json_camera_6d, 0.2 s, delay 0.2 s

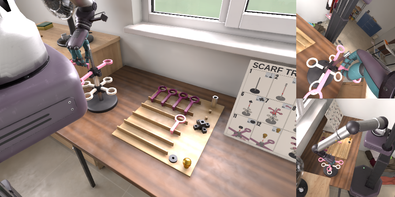R -278 -158 786, 6 80 60, -44 56 -70, 7, tips 15 34 124, 24 56 126, 7 57 125, -10 42 56, -22 42 51. Base. Camera 563, -3 -79 -61
{"arm": {"position": [-0.278, -0.158, 0.786], "rotation": [0.898, 0.216, -0.384, -0.436, 0.563, -0.702], "gripper": 0.007, "thumb": [0.015, 0.034, 0.124], "index": [0.024, 0.056, 0.126], "middle": [0.007, 0.057, 0.125], "ring": [-0.010, 0.042, 0.056], "little": [-0.022, 0.042, 0.051]}, "base": [0.000, 0.000, 0.000]}

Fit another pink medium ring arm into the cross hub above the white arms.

{"arm": {"position": [-0.274, -0.154, 0.788], "rotation": [0.900, 0.212, -0.380, -0.431, 0.561, -0.706], "gripper": 0.000, "thumb": [0.016, 0.048, 0.119], "index": [0.023, 0.050, 0.123], "middle": [0.006, 0.051, 0.122], "ring": [-0.011, 0.042, 0.057], "little": [-0.022, 0.042, 0.052]}, "base": [0.000, 0.000, 0.000]}
